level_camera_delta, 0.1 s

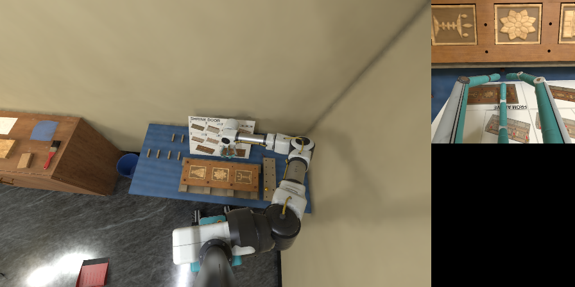R 76 1155 457, -3 98 -19, -80 9 59, 17, tips 0 -15 199, 13 7 200, -13 8 200. Base. Camera 1234, 0 90 43, 100 0 0

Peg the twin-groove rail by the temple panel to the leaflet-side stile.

R501503499500499500501t500500500i500500500m500500500 B500500500
